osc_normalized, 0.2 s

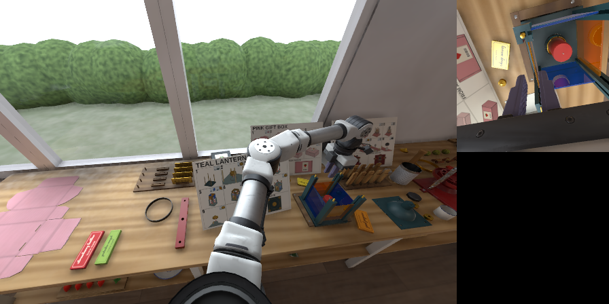R 655 -499 191, 0 0 -100, -100 0 0, 18. Base. Head -7 39. Camera 255 -10 674, 77 -9 -63, -12 -99 0

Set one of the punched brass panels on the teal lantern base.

[0.037, 0.101, 0.266, 0.000, 0.000, 0.000, 0.52, 0.000, 0.000, 0.000, 0.000, 0.000]
